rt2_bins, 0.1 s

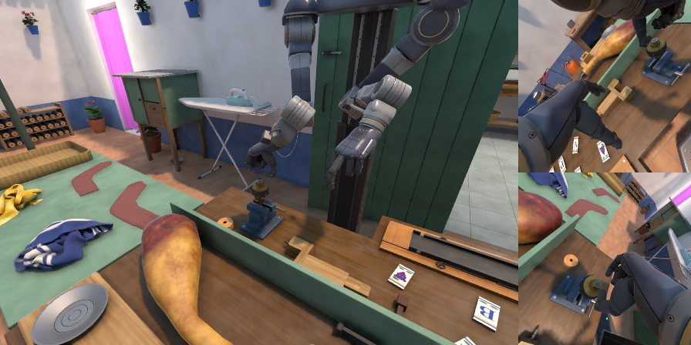R 470 -120 195, 0 0 -100, 1 -100 0, 17, tips 17 24 106, 17 69 107, 6 44 74, -10 40 66, -21 39 60. L 411 119 234, 0 0 -100, -94 34 0, 96, tips 15 12 123, 24 -105 124, 6 -106 125, -10 -40 66, -21 -39 59. Base. Camera 996 284 555, -70 -55 -46, -60 80 -4

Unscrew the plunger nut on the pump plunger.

0 128 128 123 128 128 128 211 128 128 128 128 128 128 128 128 128 128 128 128 128 128 128 128 128 128 128 128 128 0 128 128 128 128 128 128 128 128 128 128 128 128 128 128 128 128 128 128
